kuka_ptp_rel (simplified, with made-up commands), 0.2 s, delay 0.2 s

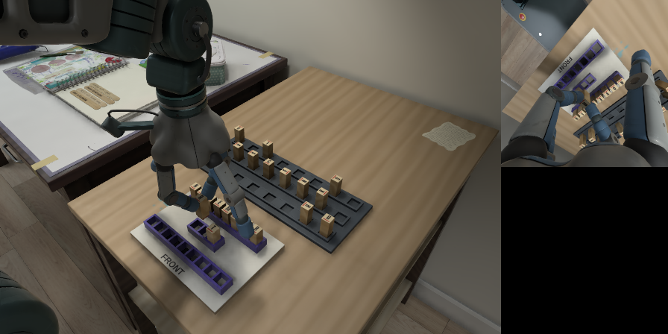R joints 51 -64 0 119 1 61 11, 461 -67 109, 1 0 -100, 100 1 1, 11, tips 0 -15 157, 108 0 151, 0 15 157, -97 0 156. Torso joints 458. Base. Camera 236 -398 499, 54 53 -65, 68 -73 -3

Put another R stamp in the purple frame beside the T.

PTP_REL {A1 0.02, A2 0.04, A3 0.86, A4 0.96, A5 -0.02, A6 -1.83, A7 -0.03}
GRIP(0.0)
